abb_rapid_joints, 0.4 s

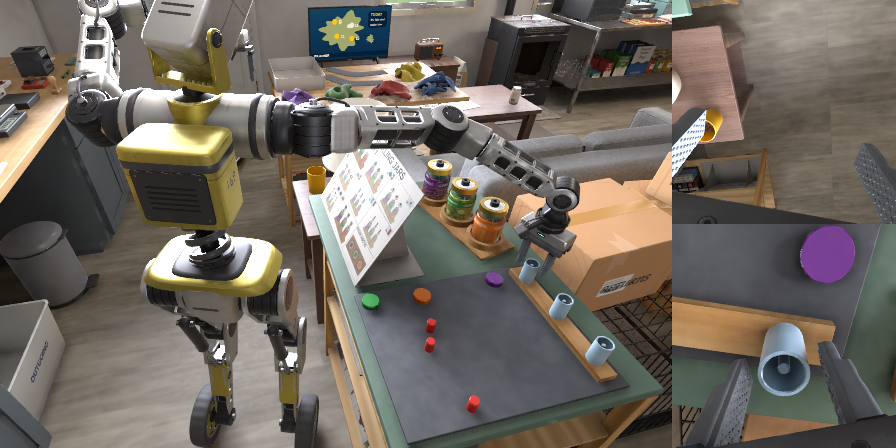R joints 79 62 123 49 78 69 117, 89 -754 855, 0 0 -100, 74 67 0, 50. L joints 121 21 -104 79 -62 93 -125, 477 86 1156, 0 0 -100, 0 100 0, 110. Torso joints 444. Base. Camera -659 -343 1530, 78 8 -62, 11 -99 1
T_ROB_R: MoveAbsJ [79.0,62.5,123.2,49.5,78.4,68.9,116.7], vmax, fine, tool0;
T_ROB_R: g_MoveTo 49.7;
T_ROB_L: MoveAbsJ [120.6,21.0,-104.3,78.6,-61.7,93.3,-125.1], vmax, fine, tool0;
T_ROB_L: g_MoveTo 110.0;
Set_torso [443.7];
Set_base [0.0,0.0,0.0];

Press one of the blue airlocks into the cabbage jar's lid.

T_ROB_R: MoveAbsJ [76.9,63.0,126.0,48.2,78.0,67.8,117.2], vmax, fine, tool0;
